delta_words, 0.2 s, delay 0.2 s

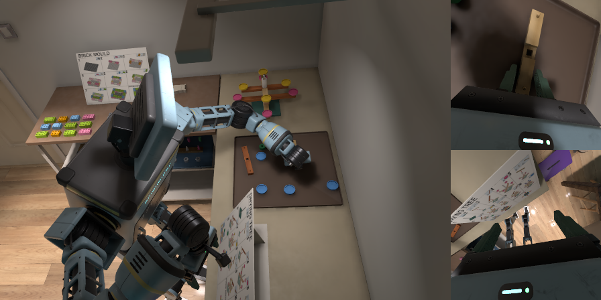R -164 871 367, 0 100 0, -40 0 -92, 110. L 173 1252 995, 8 82 56, 99 -11 2, 37. Base. Camera 1274, -9 75 66, 99 12 0

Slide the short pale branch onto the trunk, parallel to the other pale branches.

R right 0 L right 0 tipaway 0 close 20
